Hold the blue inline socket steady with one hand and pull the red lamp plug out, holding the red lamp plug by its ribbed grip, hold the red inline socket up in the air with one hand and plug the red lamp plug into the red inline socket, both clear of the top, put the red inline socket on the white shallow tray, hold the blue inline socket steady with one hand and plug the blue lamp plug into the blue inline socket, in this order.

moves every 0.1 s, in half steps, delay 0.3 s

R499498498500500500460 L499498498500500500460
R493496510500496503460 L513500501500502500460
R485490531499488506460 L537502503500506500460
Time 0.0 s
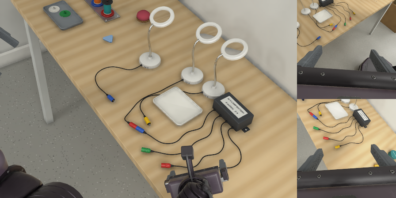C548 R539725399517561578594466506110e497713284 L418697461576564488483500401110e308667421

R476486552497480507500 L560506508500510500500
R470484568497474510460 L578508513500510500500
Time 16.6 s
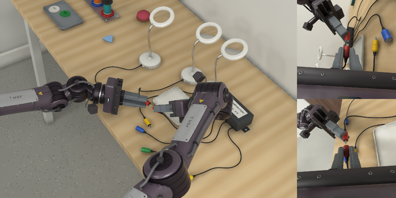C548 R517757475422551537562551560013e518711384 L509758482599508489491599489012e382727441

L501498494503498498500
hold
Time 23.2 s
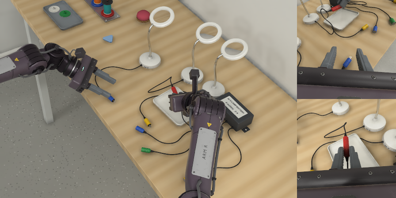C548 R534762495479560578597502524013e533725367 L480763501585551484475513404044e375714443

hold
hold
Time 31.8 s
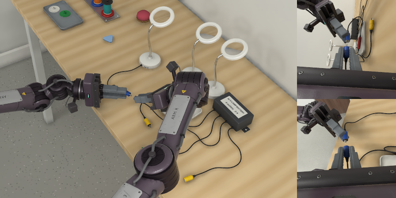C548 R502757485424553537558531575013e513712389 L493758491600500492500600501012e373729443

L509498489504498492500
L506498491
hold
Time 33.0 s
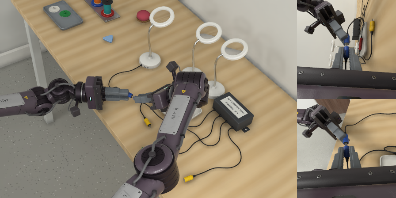C548 R502757485424553537558531575013e513712389 L495758490600496493504600503012e374731442

hold
L503498493
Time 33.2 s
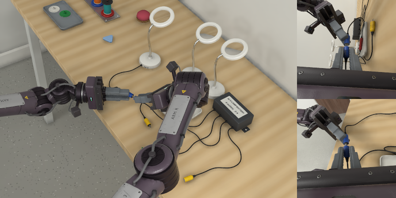C548 R502757485424553537558531575013e513712389 L495758489600496494504600503012e374731442

hold
hold
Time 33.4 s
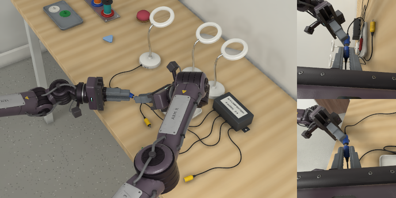C548 R502757485424553537559531575013e513712389 L495758489600496494504600503012e374731442

R486498498501498502500 L506498488500504500500
R482498498e484508512 L512498482
R478498501501498502500 L517498475500504500500
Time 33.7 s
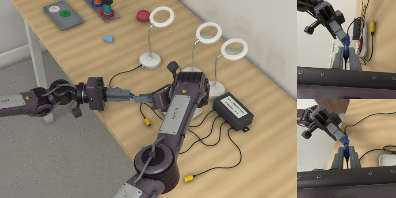C548 R502757485424553537559531575013e513712389 L496758489600496494504600503012e374731442

R472496503 L519496472500506500500
L519496472
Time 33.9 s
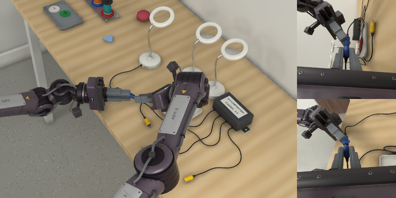C548 R502757485424553537558531575013e512712389 L496758489600496493504600503012e375731442

L515498477
R484498502 L511498485500504500500
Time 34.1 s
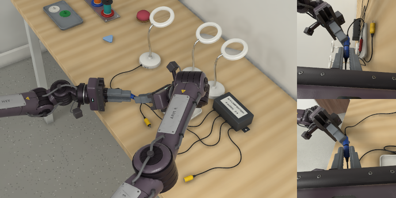C548 R501757485424554537558532575013e512712390 L496758488600496493504600503012e375731442

R492498499 L504498492500502500500
R496500498501500502500 L500498497500500500500
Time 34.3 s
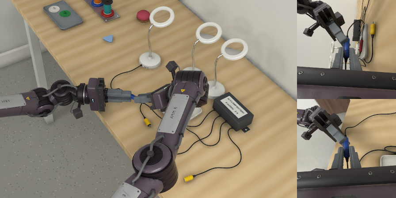C548 R501757485424554537558532575013e512712390 L496758488600496493504600503012e375731442

R499500496500502500500 L497500500
R495498496 L499498496
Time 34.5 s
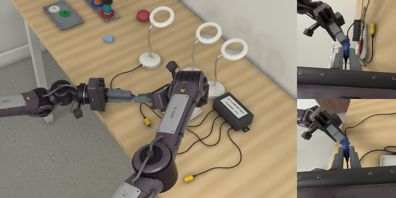C548 R501757485424553536558531575013e512712390 L497758488600496493504600503012e375731442

R490498497 L503498490
R492498496 L501498492
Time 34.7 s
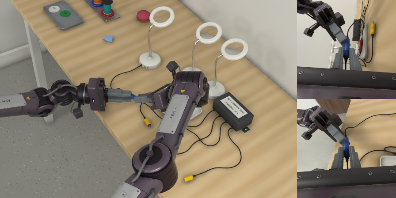C548 R502757485424553537558532575013e512712390 L497758488600496493504600503012e375731442

R495498496 L499498496
hold
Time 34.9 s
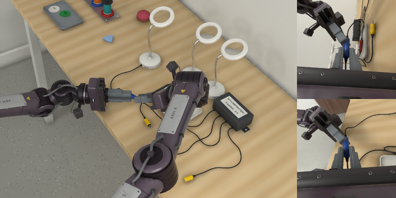C548 R502757485424553537558532575013e512712389 L497758488600496493504600503012e375731442

hold
hold
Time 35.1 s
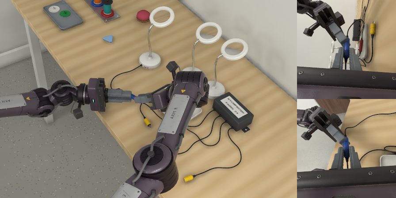C548 R502757485424553537558532575013e512712389 L497758488600496493504600503012e375731442

L499498496500500500521
hold
hold
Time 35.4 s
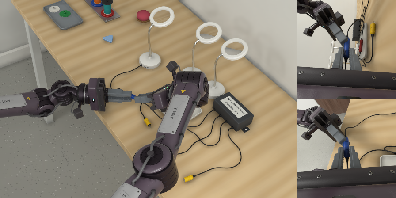C548 R502757485424553537558532575013e512712390 L497758488600496493504600503012e375731442

hold
hold
hold
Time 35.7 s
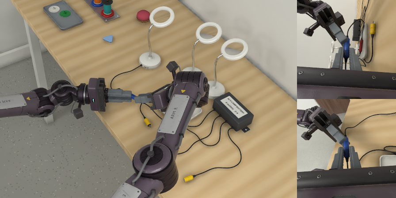C548 R501757486424553537558531575013e512712390 L497758488600496493504600503026e375731442

L493496497500500500526
L477492499
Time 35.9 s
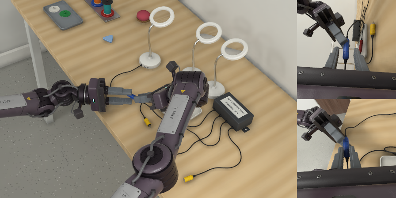C548 R501757486424553537558532575013e512712390 L497758488600496493504600503033e375731442

L458486500
L441476508
